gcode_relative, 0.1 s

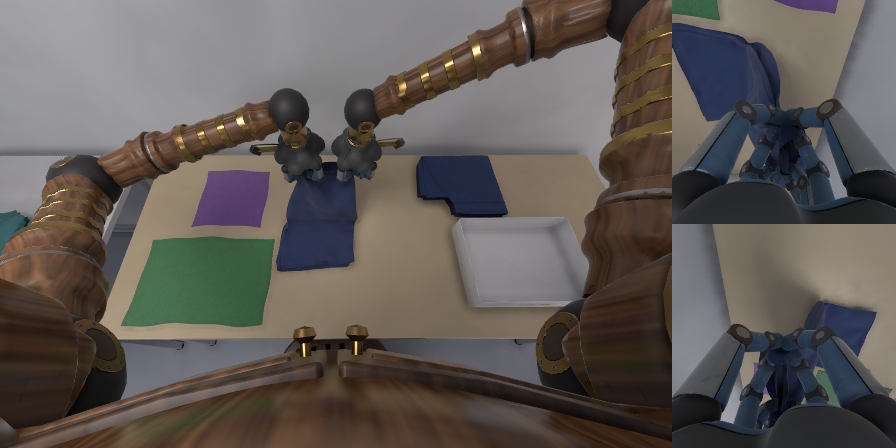R 632 -70 1046, 23 1 -97, -73 67 -17, 9, tips 0 -13 174, 8 -2 171, -1 15 174, -13 0 174. L 625 73 1058, 24 -2 -97, 65 75 15, 8, tips 0 14 173, 10 4 171, 0 -14 173, -15 1 173. Base. Camera 103 -1 1705, 46 -2 -89, -3 -100 0

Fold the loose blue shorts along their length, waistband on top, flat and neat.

T1 G91 G1 X-14.7 Y-0.8 Z0.0 A0.3 B-1.1 C0.1 S0.0
T2 G91 G1 X-15.6 Y-1.5 Z-0.5 A-0.3 B-1.4 C-0.1 S0.0
